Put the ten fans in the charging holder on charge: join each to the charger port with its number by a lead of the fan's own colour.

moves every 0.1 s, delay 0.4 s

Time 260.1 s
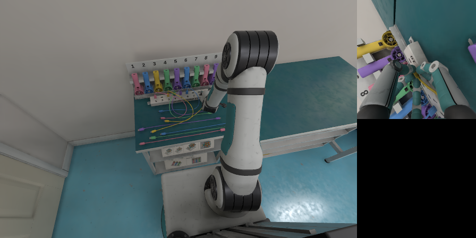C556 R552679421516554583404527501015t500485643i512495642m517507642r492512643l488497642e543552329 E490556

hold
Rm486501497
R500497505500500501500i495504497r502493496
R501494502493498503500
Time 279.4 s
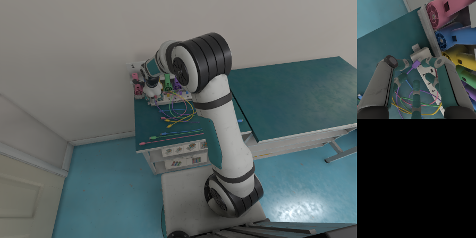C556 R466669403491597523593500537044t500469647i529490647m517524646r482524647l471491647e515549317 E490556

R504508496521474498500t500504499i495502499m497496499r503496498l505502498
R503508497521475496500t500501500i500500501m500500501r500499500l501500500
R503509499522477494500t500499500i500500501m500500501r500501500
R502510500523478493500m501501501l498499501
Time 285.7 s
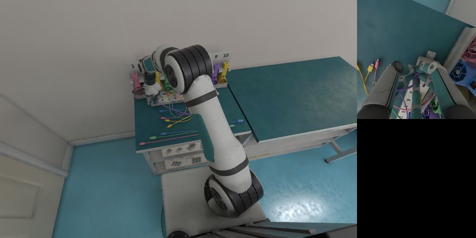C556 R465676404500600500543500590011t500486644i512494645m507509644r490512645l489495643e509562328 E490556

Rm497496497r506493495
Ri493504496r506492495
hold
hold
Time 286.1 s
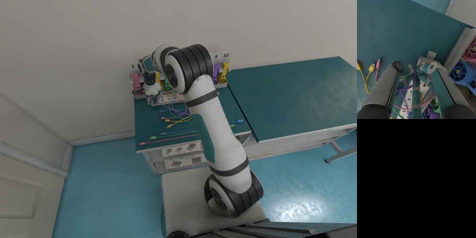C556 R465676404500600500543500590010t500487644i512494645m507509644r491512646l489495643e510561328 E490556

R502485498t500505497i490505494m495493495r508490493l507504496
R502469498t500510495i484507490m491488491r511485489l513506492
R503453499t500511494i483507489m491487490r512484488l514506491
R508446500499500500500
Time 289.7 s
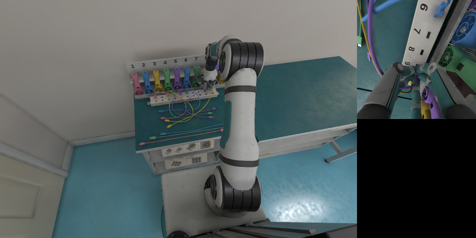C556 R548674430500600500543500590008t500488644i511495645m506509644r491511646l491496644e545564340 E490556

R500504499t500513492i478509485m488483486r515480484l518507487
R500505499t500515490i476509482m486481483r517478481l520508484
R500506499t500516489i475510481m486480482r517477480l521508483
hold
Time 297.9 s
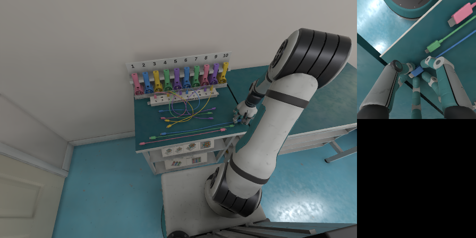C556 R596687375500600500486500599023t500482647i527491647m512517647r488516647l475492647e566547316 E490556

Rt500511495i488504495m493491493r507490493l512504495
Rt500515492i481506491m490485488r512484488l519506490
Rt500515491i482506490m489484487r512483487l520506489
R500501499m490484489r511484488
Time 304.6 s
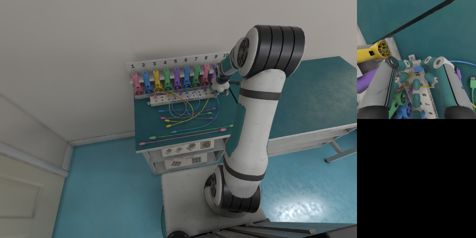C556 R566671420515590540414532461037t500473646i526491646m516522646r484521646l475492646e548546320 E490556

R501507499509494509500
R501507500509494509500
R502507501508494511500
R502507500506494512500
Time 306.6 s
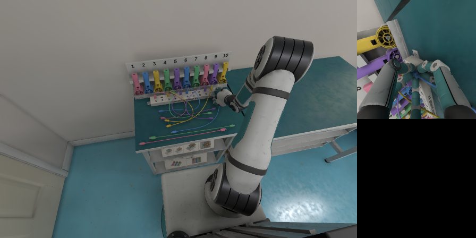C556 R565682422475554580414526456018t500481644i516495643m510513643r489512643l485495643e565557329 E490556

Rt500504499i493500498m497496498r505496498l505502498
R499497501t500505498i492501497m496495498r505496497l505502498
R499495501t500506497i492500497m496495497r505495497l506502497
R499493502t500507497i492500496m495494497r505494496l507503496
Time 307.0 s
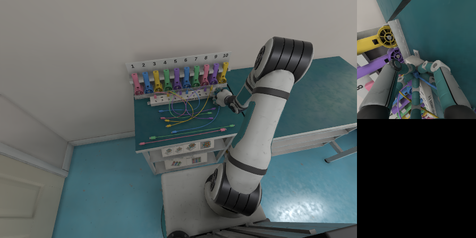C556 R565682422475553581414526457016t500483644i516496643m509512643r490511643l486495643e565557330 E490556

R500491502r504493496
R500490502i493499497l506502497
R500494500i495500498
R500497499t500503498i500499501m499500500r501496498l502501499
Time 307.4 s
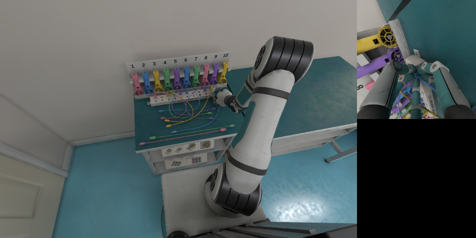C556 R565681422476553581414526457013t500484644i514497643m508510642r492511643l488496643e565556329 E490556

hold
Rt500504498
Rm498499499
hold
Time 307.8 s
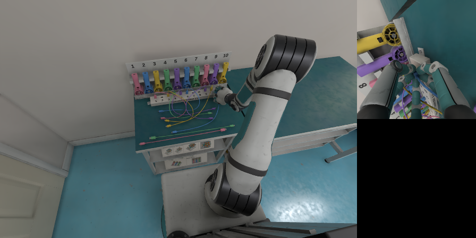C556 R565678423475553581414527457011t500484644i512497642m507509642r491510643l488496643e564555328 E490556

hold
R500496497494504490500
R500493494487508481500i498500499r501495498
R498491492482507480500m498498498l503501498
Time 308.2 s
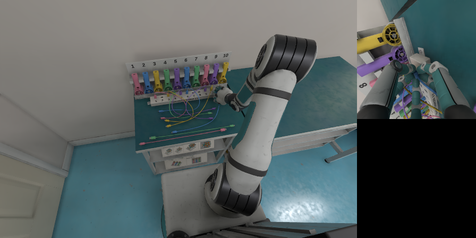C556 R565678423475553581414527457012t500484644i513496643m508510643r491511643l488496643e564555327 E490556

R500492492479507483500t500506497i496501498m497496497r502493497l505501497
R500494494476507486500t500507496i495502497m496495496r503491495l507502496
R498496496473507490500
R500496499472508493500m497496497
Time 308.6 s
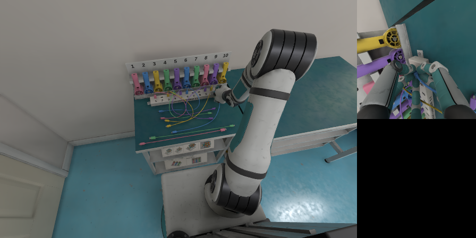C556 R565677421491565575416536459013t500484645i513496643m508510643r491511643l488496643e559550324 E490556

R499498500473507499500
R500500501474506504500t500507497i493502496m496494497r507494495l508503496
R500501502476505508500
R500501502480504511500
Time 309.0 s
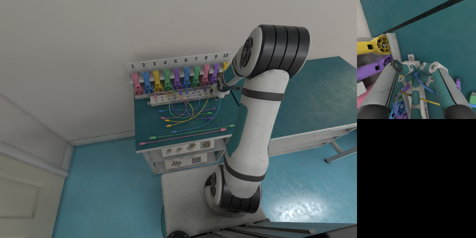C556 R566676419512588546419535454011t500484644i512497642m507510642r490510643l488496643e550546320 E490556

R500501503485502511500
R500500506
R499499508498500502500t500504498i496500499m498497498r504495497l504501498
R497499508i497500499r504496498
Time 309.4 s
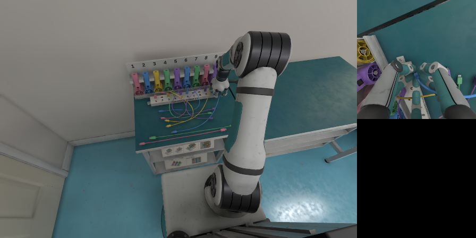C556 R566676418508599510413512452011t500485645i511497642m507510643r491511643l488496643e550553329 E490556

R498500508
R499499506
R500498504
R500499501
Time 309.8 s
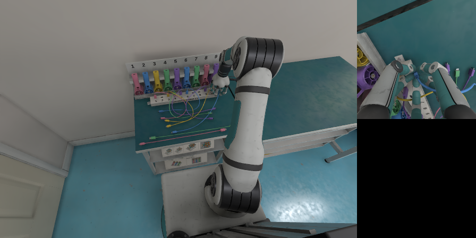C556 R565677421500600500412500452011t500484645i512497643m507510643r491511644l488496643e553559335 E490556

Rt500505497i496501498r504494496l505502497
R501498498
R501497496t500506497i494502497m497496497r505493495l507502496
Rt500505498i496501498m497496498r504493496l506502497
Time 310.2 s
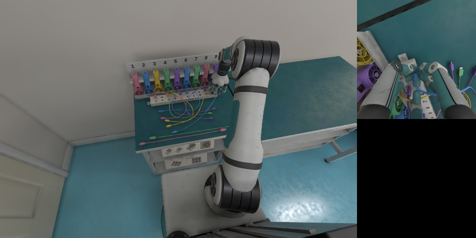C556 R564677423500600500412500452011t500484645i511496643m507509643r492512644l488496644e553561337 E490556

Rt500504498i497501499m498497499r503494497l504501498
hold
Rt500505498i496501498
R500494499t500508496i492502495m495494495r506491494l509503495
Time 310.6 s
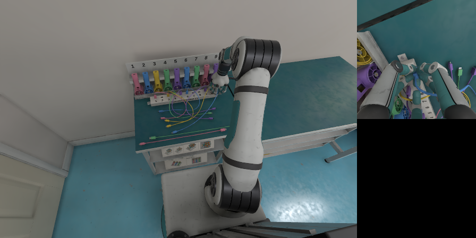C556 R565676423500600500412500452011t500485645i511497643m507509643r493511644l489497643e553561336 E490556

R500481499t500512494i487504492m492489492r509486490l514504491
R500465498t500512493i486504491m491489491
R498450497r509486490l514504491
R489445497499500500500
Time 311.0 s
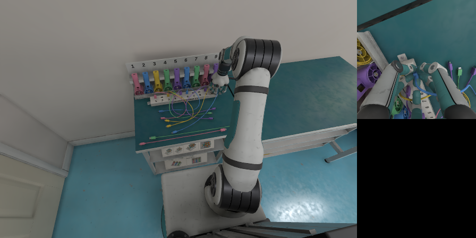C556 R565676422500600500412500452011t500485645i511496643m507509643r492511644l488496644e553561336 E490556

R472453497t500514492i485505490m490487490r511484488l517505489
R456466496498500499500t500516490i482506487m489485487r513482485l519506486
R445480496498499499500i483506488m489485488l519506487
R441490496498499500500t500513492i485505490m491488490r511484488l516505489
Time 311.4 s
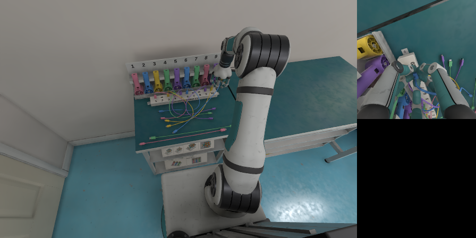C556 R563659422500600501412500452009t500485645i510497643m506509643r493511644l489497643e552555331 E490556

R440496495
R440497495t500512494i488504492m492490492r509486490l514504491
R440498495
R440498496t500512493
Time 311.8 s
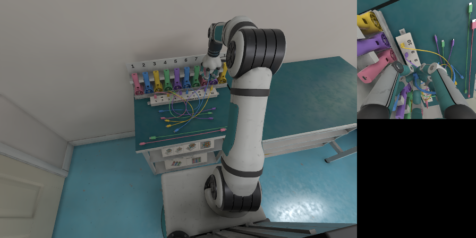C556 R543646421501600498413500451009t500486645i510497642m506508642r493511644l489497643e544550326 E490556

R440498496500500500500
R440498495
R440501496501500501500
R444509497502500501500
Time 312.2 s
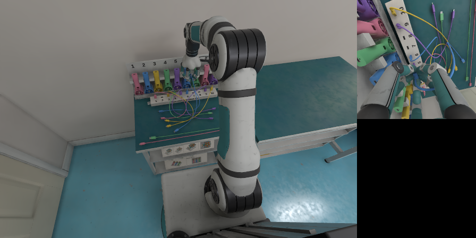C556 R516646419501600497413500451009t500486645i510497643m506508643r493511644l489497643e534550325 E490556

R450522497502500501500i486504491m491488491r510485489l516505490
R462537498l515505490
R481550498501501501500t500514492i485505490m490487490r511484488l517505489
R495552498t500516490i482506487m489485487r512481485l519506486
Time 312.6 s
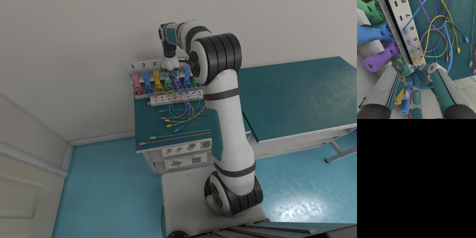C556 R489646418501600498413500451009t500486645i510497643m506508643r493511644l489497643e524554327 E490556

R502541498t500518489i480506485m487483485r514479483l522507484
R503525498
R502511498t500517489i481506486m488484486r513480484l521506485
Rt500512493i487504492m492489492r509485490l515504491
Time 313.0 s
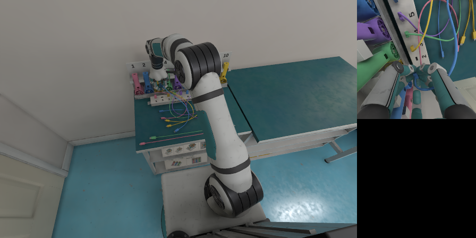C556 R476664417501600500412501452009t500486645i510497643m506508643r493511644l489497644e515561331 E490556

hold
hold
Rr510485489
hold
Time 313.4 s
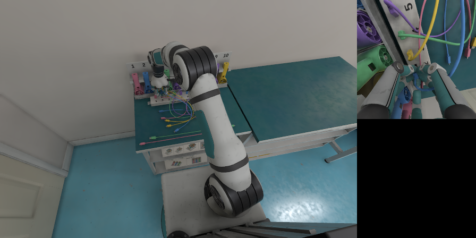C556 R476674417501600500412501452008t500486645i509497643m506508643r493511644l489497644e514565334 E490556

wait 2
R501500499
R502503500
R503505500500499501500
R502506499
R501506499
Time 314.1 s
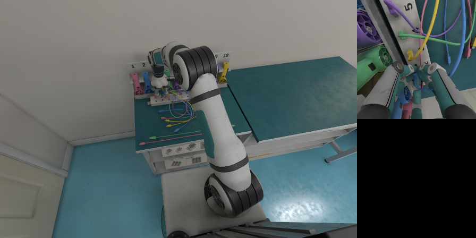C556 R476674417501600500412500452009t500486645i510497643m507508643r493511645l489497644e514565334 E490556

R501507499t500514492i485505490m490487490r511484488l517505489
R501507499t500516491i483506488m489485488r512481486l519506487
R501508499t500517489i480506485m488483485r514479483l522507484
R501507499t500518488i479507484m487482484r514478482l523507483
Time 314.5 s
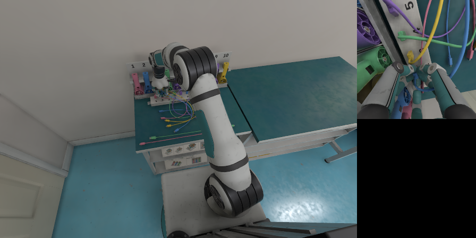C556 R476676417500600500413500451009t500486645i510497643m507508643r493511645l489497644e514566335 E490556

R501508499
hold
hold
R501507499
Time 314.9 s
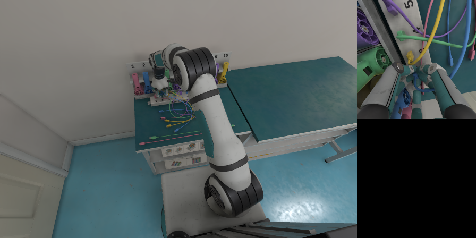C556 R476677417500600500413500452008t500486645i510497643m506508643r493511645l489497644e514567335 E490556

R501508499
hold
R501508499
hold
R501508499
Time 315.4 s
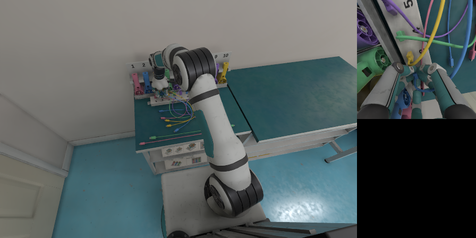C556 R476678417499600500412499452008t500486645i510497643m506508643r493511645l489497644e513567336 E490556

hold
hold
R501505499
R501501499t500519488r515478481l523507482
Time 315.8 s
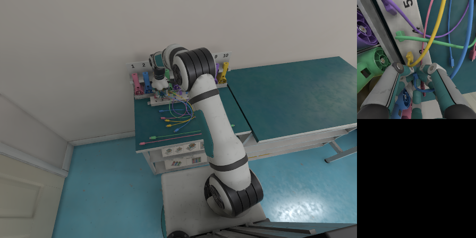C556 R476678417499600500412499452008t500486645i510497643m506508643r493511645l489497644e513567336 E490556

R501500499t500513492i486504490m491488490r510484488l516505489
Rt500501498i500500499m500500499r501497497l501500498
R501500499t500492501i511496503m506509503r494506501l490496502
R501499499t500491502i513496504m507511504r493508502l489496503
R501497499t500491502m508511504r493508503l488496503
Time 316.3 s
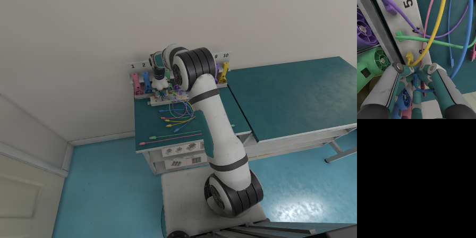C556 R476678417500600500412499452008t500486645i510497643m506508643r493511645l489497644e514567335 E490556

R501493499t500497501i504498502m506508503r496505502l495498502
R501485499t500495500i504498500m506508501r497504500l496499500
R501476499t500494500i505498500m505507501r497504500l495498500
R501466498t500496500m503504500l496499500
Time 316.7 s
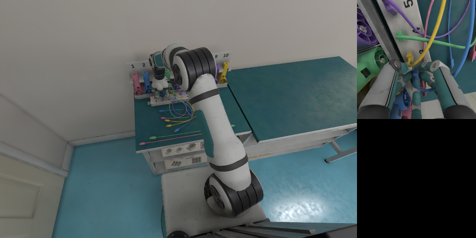C556 R476678417500600500413500452024t500479646i519494646m511516645r488516646l481494646e514567335 E490556

R501459496m500501500
R502453495m499498499l497498500
R502452493i501500500
R502458493
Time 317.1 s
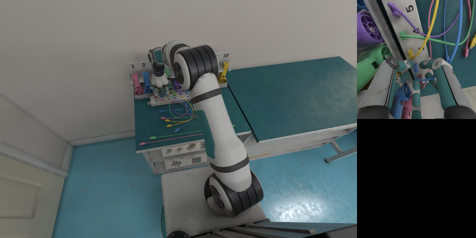C556 R476671416500600500413500451040t500472647i525492646m518524647r484521647l476493646e515564333 E490556

R502468493m499499500
R502483495
hold
hold
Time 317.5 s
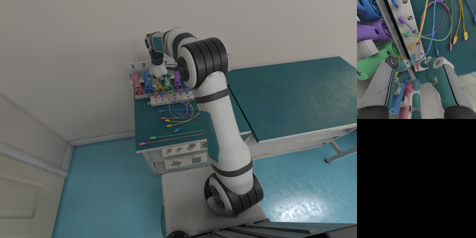C556 R476651414500600500413500451041t500471647i527491647m518524647r483523647l473491646e517556327 E490556

R501499500l500501500
R501498498500502500500
R500499489500510500500
R498500478499519499500
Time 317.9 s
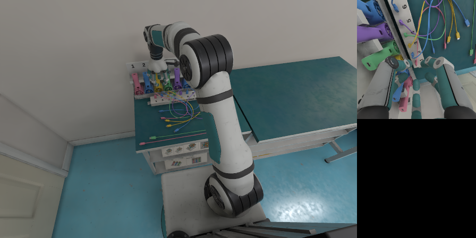C556 R476645413500600500413500451041t500471647i527491647m517523647r483523647l472491646e518553324 E490556

R497500467499528499500
R496500460499535499500
R496500456499539499500
R495501455500540499500
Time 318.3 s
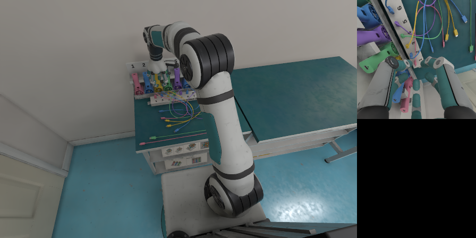C556 R476645410500600500408500461041t500471647i527491647m517523647r483523647l472491646e518552323 E490556

R495501455500539499500
R495501455500539499500
R495501455500540499500
R495501454500540500500
